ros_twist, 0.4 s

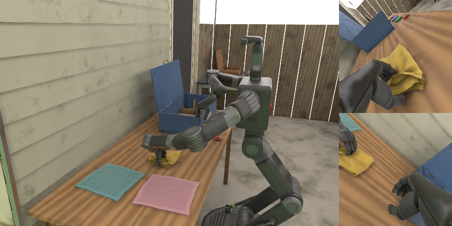R 310 -67 998, 0 -1 -100, 100 2 0, 29, tips 15 25 124, 21 69 125, 4 69 125, -13 70 122, -28 72 109. L 474 236 800, 0 -14 -99, 3 99 -14, 46, tips 15 -16 124, 21 -77 125, 4 -77 125, -13 -78 122, -28 -80 110. Base. Camera -62 1545 1572, 33 -89 -31, -94 -35 1

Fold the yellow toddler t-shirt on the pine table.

right_twist: {linear: {x: 0.000, y: 0.000, z: 0.000}, angular: {x: 0.00, y: 0.00, z: 0.00}}
right_gripper: {position: 0.029}
right_thumb: {thumb_x: 0.000, thumb_y: 0.000, thumb_z: 0.000}
right_index: {index_x: 0.000, index_y: 0.000, index_z: 0.000}
right_middle: {middle_x: 0.000, middle_y: 0.000, middle_z: 0.000}
right_ring: {ring_x: 0.000, ring_y: 0.000, ring_z: 0.000}
right_little: {little_x: 0.000, little_y: 0.000, little_z: 0.000}
left_twist: {linear: {x: 0.001, y: -0.005, z: -0.004}, angular: {x: -0.03, y: 0.01, z: 0.00}}
left_gripper: {position: 0.043}
left_thumb: {thumb_x: -0.001, thumb_y: -0.008, thumb_z: 0.000}
left_index: {index_x: 0.000, index_y: 0.004, index_z: 0.000}
left_middle: {middle_x: 0.000, middle_y: 0.000, middle_z: 0.000}
left_ring: {ring_x: 0.000, ring_y: 0.015, ring_z: 0.000}
left_little: {little_x: 0.002, little_y: 0.014, little_z: 0.000}
cmd_vel: {linear: {x: 0.000, y: 0.000}, angular: {z: 0.000}}
